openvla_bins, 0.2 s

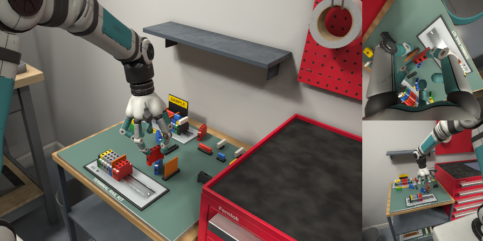R -78 66 897, 13 92 37, -70 -18 69, 50, tips 0 -45 146, 25 -8 148, 16 22 108, -16 22 108, -25 -9 148. Base. Camera 650, 3 -86 -50

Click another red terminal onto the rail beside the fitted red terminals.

93 140 133 128 123 125 80 128 128 128 128 128 128 128 128 128 128 128 128 128 128 128 128 128 128
